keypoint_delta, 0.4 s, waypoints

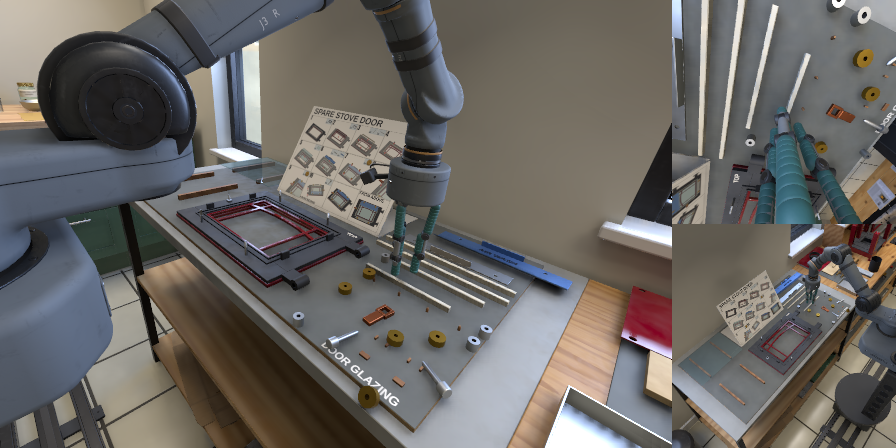R 152 329 538, 1 100 0, 27 0 -96, 30. Base. Camera 385, 3 43 90, 100 -7 0

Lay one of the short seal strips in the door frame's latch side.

R500529499499500500500500500 B500500500
